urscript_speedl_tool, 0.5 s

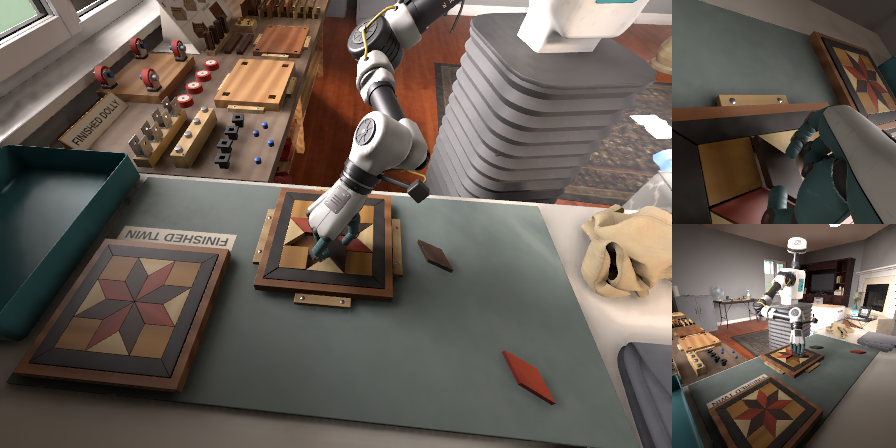R 6 500 346, 0 100 0, -76 0 -65, 18, tips 17 24 107, 17 69 108, 6 45 63, -10 42 56, -22 42 51. Base. Camera 538, 1 77 64, 100 -1 0

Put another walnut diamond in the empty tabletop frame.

speedl(in_tool([0.005, 0.001, 0.013, 0.01, 0.00, 0.06]), a=5)
rq_move(247)
set_thumb([0.000, 0.000, 0.000])
set_index([0.000, 0.000, 0.000])
set_middle([0.000, 0.000, 0.000])
set_ring([0.000, 0.000, 0.000])
set_little([0.000, 0.000, 0.000])
set_base([0.000, 0.000, 0.000])
